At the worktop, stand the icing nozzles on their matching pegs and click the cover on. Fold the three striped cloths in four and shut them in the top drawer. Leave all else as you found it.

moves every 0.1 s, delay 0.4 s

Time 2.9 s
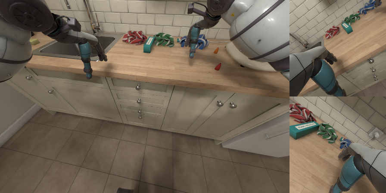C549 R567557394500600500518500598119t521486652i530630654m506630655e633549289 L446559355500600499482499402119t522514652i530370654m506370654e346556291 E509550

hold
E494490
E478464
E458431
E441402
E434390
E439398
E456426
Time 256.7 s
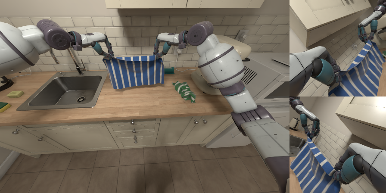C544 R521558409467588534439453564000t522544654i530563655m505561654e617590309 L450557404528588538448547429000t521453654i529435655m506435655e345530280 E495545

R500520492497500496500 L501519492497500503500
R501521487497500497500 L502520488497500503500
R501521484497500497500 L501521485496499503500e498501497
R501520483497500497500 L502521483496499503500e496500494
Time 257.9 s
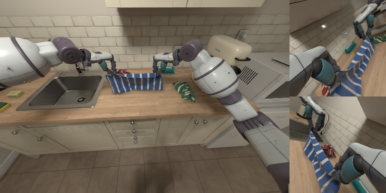C544 R522583398480596521434471569000t522543654i530563655m505561654e622596302 L451581393517596523444528422000t521453654i529435655m506435655e345533280 E495545

R502515481496500497500 L502517482496500503500
R502516481496500497500 L502516482497501502500e498500496
R501515481497500497500 L502517482497501502500
R500515481497500497500 L502516481496500503500
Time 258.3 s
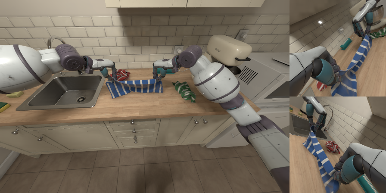C544 R522590390484597517432477570000t522543654i530563655m505561654e625597298 L451588385513597518443522421000t521453654i529435655m506435655e344535278 E495545

R501515481497500497500 L502516481496500503500
R502515481497499497500 L502516481497500502500
R502515481497500497500 L503517481497500502500
R501515481497500498500 L503517480497500502500
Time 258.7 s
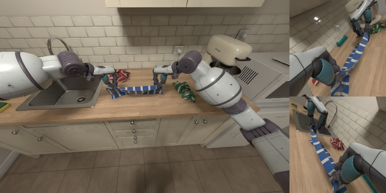C544 R523597382488599512432483571000t522543654i530563655m505561654e627598294 L452595377510599513442516420000t521453654i529435655m506435655e343535276 E495545

R501515481498500498500 L502516480497500501500
R502514480498500498500 L502515480498500501500e498503494
R502514479498500498500 L502516480497500502500e497501495
R502514480498500498500 L502515480e499503496
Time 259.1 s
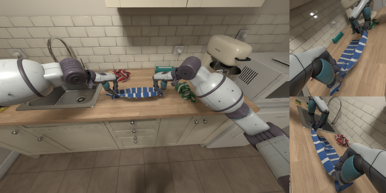C544 R523603373492599508431488572000t522543654i530563655m505561654e630600290 L453602368507599509442511420000t521453654i529435655m506435655e342538274 E495545

R501516479497500498500 L502516480497500502500e498506496
R501512480497500498500 L502514480e498504495
R502513479497500498500 L503515479497500501500
R502512479498499498500 L503513479497500502500
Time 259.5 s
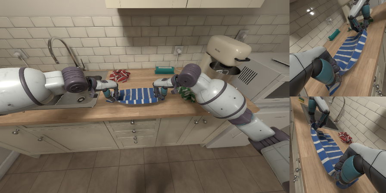C544 R524610365495600506431492572000t522543654i530563655m505561654e633601285 L453610360505600506441508419000t521453654i529435655m506435655e341540272 E495545

R502511479498500498500 L502512479
R501510480498500498500 L502511480498500501500
R501509482 L501510482498500501500
R501507485499500499500 L501507486
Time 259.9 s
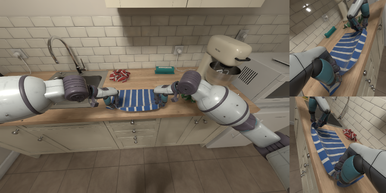C544 R525615356497600502431497572000t522543654i530563655m505561654e636602280 L454615351502600502441503419000t521453654i529435655m506435655e340541270 E495545

R501505490499500499500 L501505490499500501500
R501502495 L501503494
L501502498
R500500500
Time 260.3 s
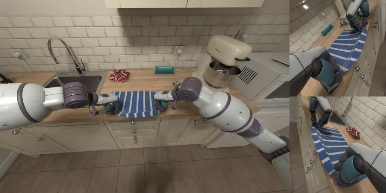C544 R525619348499600501431499572000t522543654i530563655m505561654e638602276 L454619343501600501441501419000t521453654i529435655m506435655e339543268 E495545

hold
hold
L500500498
R500501499 L500500495
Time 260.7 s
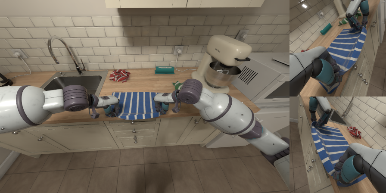C544 R525620347500600500431500572000t522543654i530563655m505561654e638602276 L455620342500600500441500419000t521453654i529435655m506435655e339544268 E495545

L499500492
R500501498 L499500489
R500500498 L499501488500501500500e497497493
R500500497 L499501489
L499500491
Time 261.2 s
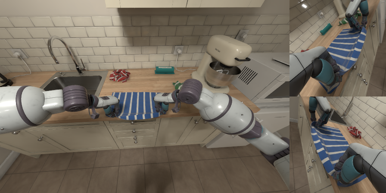C544 R525620346500600500431500572000t522543654i530563655m505561654e638603275 L455620341500600500441500419000t521453654i529435655m506435655e338544266 E495545

R500501499 L500500493
L500500496
hold
hold
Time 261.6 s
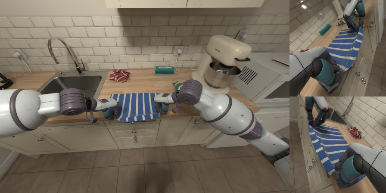C544 R525620346500600500431500572000t522543654i530563655m505561654e638603275 L454621336500600500441500419000t521453654i529435655m506435655e337544264 E495545

hold
Rt501511497i500495499m501502500 Lt501489497i500507498m500500499
Rt500493500i501518503m500520502 Lt501509500i501487502m499483501
Rt500474500i500532502m500535502 Lt500529500i500468501m500472501
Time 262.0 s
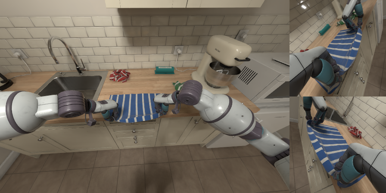C544 R525620346500600500431500572000t522543654i530563655m505561654e638603275 L454621335500600500441500419000t521453654i529435656m506435655e337544263 E495545

Rt499468500i500538500m500537500 Lt500535499i500464499m500469500
Rt500474499i499528497 Lt500528499i500471497
Ri500516497m500513498 Li500485497m500485499
Rt500496499m500505499 Lm500492499
hold
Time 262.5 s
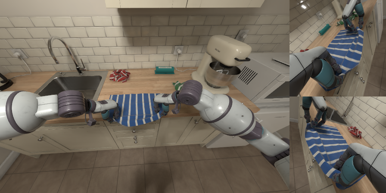C544 R525620346500600500431500572046t522524654i530589658m505592656e638603275 L454621335500600500441500419044t521475655i530411658m506410656e337544263 E495545

hold
hold
hold
R501494500500503500500 L500493501500497500500
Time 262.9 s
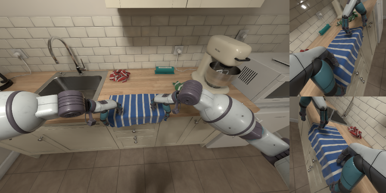C544 R525620346500600500431500572072t521512653i530604655m506604654e638603275 L454621335500600500441500419072t521488653i530396655m506396655e337544263 E495545

R502487500500506500500 L499486503500493500500
R503480501500510499500 L499480506500490501500
R504478502500512499500 L499478508500488501500
R504480504500514500500 L499479510500486500500
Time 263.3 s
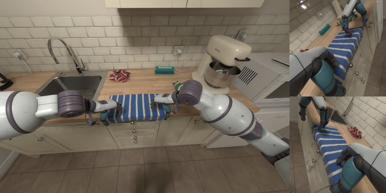C544 R525620346500600500431500572072t521512653i530605655m506604654e638603275 L454621335500600500441500419073t521489653i530396655m506396654e337544263 E495545

R505484505500515500500 L498483510500485500500
R505487506500516499500 L498486512500485500500e506494514
R504487508500516499500 L498488513501485500500e507493515
R503490508500514499500 L499490513501485501500
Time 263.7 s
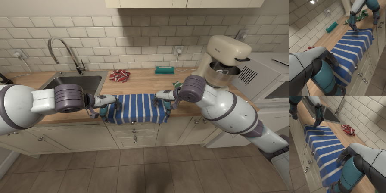C544 R527611346500600500445500583072t521512653i530605655m506604654e637602279 L453611338500600500457500410073t521489653i530396655m506396654e337542266 E495545

R503493508500513499500 L499493512500487501500
R503497507500510499500 L499497510500490500500
R502498506501507499500 L499498508500493500500
R501499503501504499500 L499499504500496501500
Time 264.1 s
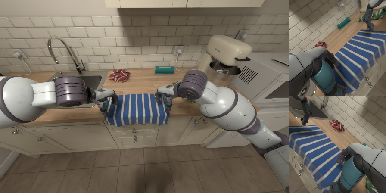C544 R528606349500600500463500593072t521512653i530605655m506604654e634603282 L453606342501600500475500403073t521489653i530396655m506396654e339540269 E495545

L500500501
R500500499500500500500
hold
hold
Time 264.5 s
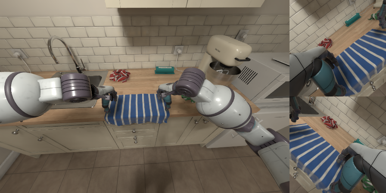C544 R530605352500600500476500597072t521512653i530605655m506604654e630603286 L452605346500600500489500401073t521489653i530396655m506396654e342540275 E495545

hold
hold
hold
R497506505500501500500 L500506506500499500500
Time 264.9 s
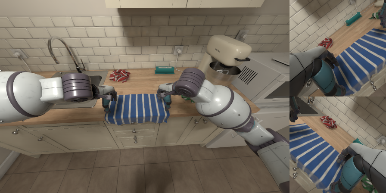C544 R530605351500600500476500597072t521512653i530605655m506604654e630604286 L452605346499600500489500401073t521489653i530396655m506396654e342540275 E495545

R493513511500502500500 L500513512500497500500
R491520515499504500500 L500521516500496499500
R490522516500505500500 L500524518500495499500
R492523513500505500500 L499524515500496500500e507510511
R494522508 L499522509501497500500e505507507
R497521504501502501500 L500521505501498500500
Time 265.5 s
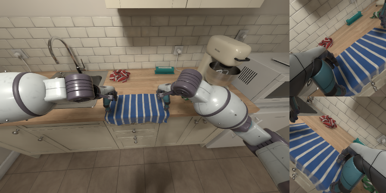C544 R528608355500600500478500598072t521512653i530605655m506604654e627606287 L452608350500600500492500400073t521489653i530396655m506396654e344542278 E495545

R499519502 L500520503
R499518501 L500518502
R499514500 L500514501
R500510500 L500510500
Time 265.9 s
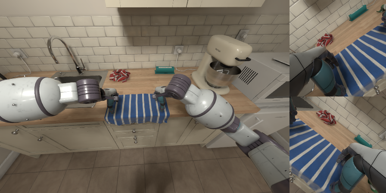C544 R525618359500600499484501599072t521512653i530605655m506604654e624610286 L452618355500600500497500400073t521489653i530396655m506396654e347546281 E495545

R500508500 L500507500
R500505500 L500505500
Re502498500 L500504500
Ri500499500
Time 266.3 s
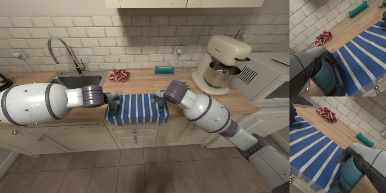C544 R525625360500600500485500599072t521512653i530605655m506604654e624613283 L453625356500600500498500400073t521489653i530396655m506396654e347549282 E495545

hold
hold
Rt500506500i500497500m500497501 Lt500495500i500503500m500503500
Ri500495500m500495501 Lt500493500i500505500m500505500
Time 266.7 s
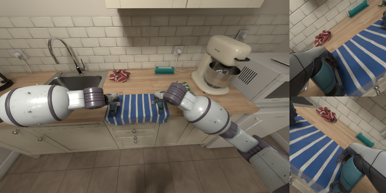C544 R525625360500600501485499599072t521512653i530605655m506604654e625612283 L453627356500600500498500400072t521488653i530396655m506396654e347550283 E495545

hold
Rt500505500i500495500m500495500 Li500505500m500505500
Rt500504500i500495500m500495500 Li500505500m500505500
Ri500495500 Li500505500m500505500
Rt500504500m500496500 Li500505500m500505500
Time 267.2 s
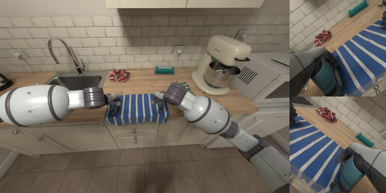C544 R525625360500600501485499599066t521515653i530602655m506602654e625612283 L453627356500600500498500400067t521486653i530398655m506399654e347550283 E495545

Rt500504500i500495500m500496501 Lt501495500i500505500m500505500
Rt500504501i500495500m500496501 Li500505500m500505500
Rt500504500i500495500m500496500 Li500505500m500505500
Rt500504500i500495500m500495500 Lt501494500i500505500m500505500
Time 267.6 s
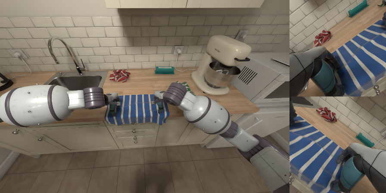C544 R525625360499600501485499599061t521517653i530600655m506597654e625612283 L453626356500600500498500400062t521486653i530402655m506404654e347550283 E495545

R501505500t500505500i500494500m500495500 Li500505500m500505500
Rm500496500 Lt500493500i500505500m500505500
Rt500505500m500495500 Lt500498500i500506500m500505500
Ri500494499m500495500 Li500506500m500505500
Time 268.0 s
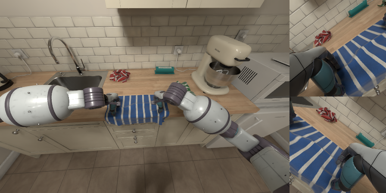C544 R525625360499600501485499599052t521521653i530596655m506592654e625612283 L453626356500600500498500400056t521485653i530408655m506411654e347550283 E495545

Rt500506499i500493499 Li500506500m500505500
Rt500505500m500495501 Li500506500m500505500
Rt500505500i500496500m500496500 Li500506500m500505500
Rt500504500i500496500m500496500 Li500506500m500505500
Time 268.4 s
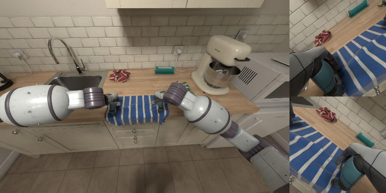C544 R525625360499600501485499599045t521524654i530593655m506587654e625612283 L453626356500600500498500400049t521485654i530414655m506417654e347550283 E495545

Rt500506499i500496500m500495500 Li500506500m500505500
Ri500496500 Li500506500m500505500
Rt500506500i500496500m500496500 Li500507500m500505500
Ri500496500m500496500 Li500507500m500505500
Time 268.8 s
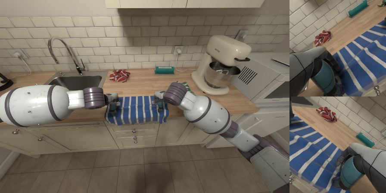C544 R525625360499600500485500599035t521528654i530586654m506581654e625612283 L453626356500600500498500400044t521485654i530420655m506423654e347550283 E495545

Rt500503500i500496500m500496500 Li500507500m500505500
Rt500504500i500495500m500496500 Li500507499m500505500
Rt500505500i500495500m500496500 Li500507499m500505500
Ri500495500m500496500 Li500507499m500505500
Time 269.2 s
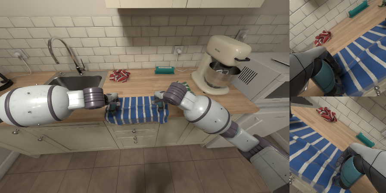C544 R525625360499600501485499599026t521533653i530584655m506576654e625612283 L453626356500600500498500400036t521484653i529427655m506429654e347550282 E495545

Rt500505500i500494500m500495500 Lm500505500
Rt500505500i500494500m500495500 Lt501489499i500502499m500501499
Rt500506500i500493500m500495500 Lt501482498i500505498m500502498
Rt500505500i500492499m500495500 Lt501477497i500508497m500503498
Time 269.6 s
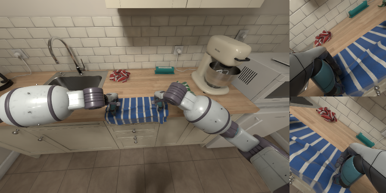C544 R525625360499600501485499599018t521537653i530580655m506571654e625612283 L453626356500600500498500400028t521484653i529435655m506435655e347550282 E495545

Rt500505500i500491499m500495500 Lt501480497
Rt500506500i500491499m500495500 Lt501487498i500507498m500504499
Rt500506500i500494500 Lt501492499m500504500
Rt500502500i500493500m500499500 Lt501492499
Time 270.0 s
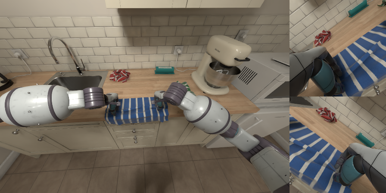C544 R525625360499600501485499599009t521542653i530576656m506566655e625612283 L453627356500600500498500400014t521474653i529440653m506438653e347550283 E495545

Rt500501499i500492499 Lt501492499i499504498
Rt500507498i500495498m500497499 Lt501491498
Rt501513496i500493496m500495498
Rt501519495i499491496m501494498 Lt501491498
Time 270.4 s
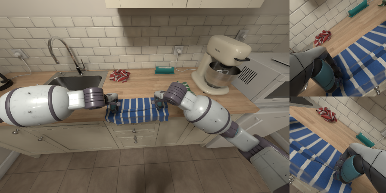C544 R525625360499600500485499599000t522545654i530569656m506563655e625612283 L453627356500600500498500400000t522462651i530445652m506443653e347550283 E495545

Rt501520494i499490495m501494497
Rm501494497
hold
hold
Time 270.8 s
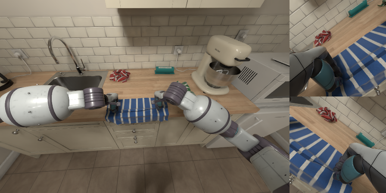C544 R525625360499600500485500599000t522544654i530565656m505562655e625612283 L453627356500600500498500400000t522461652i529444652m506443653e347550282 E495545

hold
R500503501 L499499501
R500500501 L499496500
R500495501 L499492500
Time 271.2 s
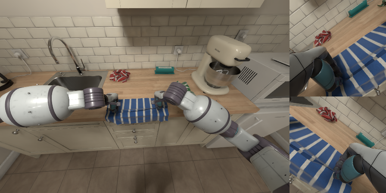C544 R525625360500600500485500599000t522546654i529566655m506562655e625612283 L453627356500600500498500400000t522461652i529444653m506443653e347550283 E495545

R500491500 L500489500
R500488500i500489496 L500487500
R501488500 L500487499e499491500
R500488501 L500487499e499491500
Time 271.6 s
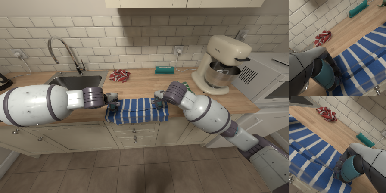C544 R525624360500600500485500599000t522547654i529566655m506562655e624612283 L452625355500600500498500400000t522458651i529445652m506444653e347549282 E495545

R500488500499500499500 L500488499t500502502i501495502m500495502e500493500
R500488500 L500488500t500499502e500494500
R500488501 L500488500t500498502
R500490501 L500489500t500495500
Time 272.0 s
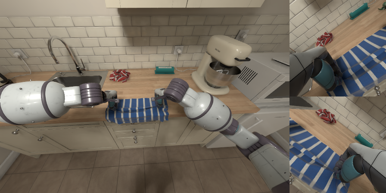C544 R525619360499600500485500599000t522547654i530566655m506562655e624610286 L452619355500600500498500400000t521458651i529444652m506444653e346546281 E495545

R500491500 L500490499t500494500i500498500m500496500
R500493500 L500493499t500494500i500496500
L500496500t500495500
Lt500494500
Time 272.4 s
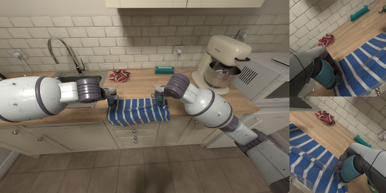C544 R525614360500600499485501599000t522547654i530566655m506562655e623609289 L452614355500600500498500400000t521457653i530439654m506439655e346544281 E495545

Lt501495498i499504499m500501499
R500500500 L500500500t501491496i499508497m500503498
Lt501492497
Lt501498499i500502499m500500501
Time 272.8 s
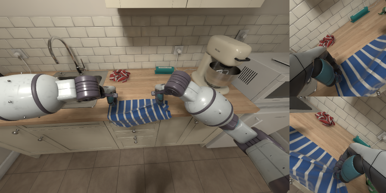C544 R525612360500600499485501599000t522547654i530566655m506562655e622608290 L452612355500600500498500400000t521451653i530435655m506436654e346543281 E495545

Lt501499500m500499501
hold
hold
hold
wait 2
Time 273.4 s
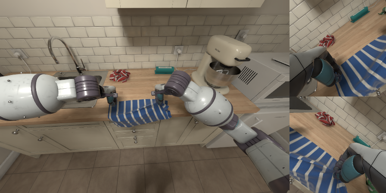C544 R525612360500600499485501599000t522547654i530566655m506562655e622608290 L452612355500600500498500400000t521451653i530436654m506437654e346543281 E495545

hold
L499500501
L498500503t501504501i500496501m500494501
L496500504500499500500t500519502i500482502m499479502
L495501505t501530501i500470501m500465501
L495501505500499500500t500529500i500468500m500474500
L496501505500499500500i500479499m500482499
L496501505500499500500t500508499i500491499m500493499
L496501505500499500500
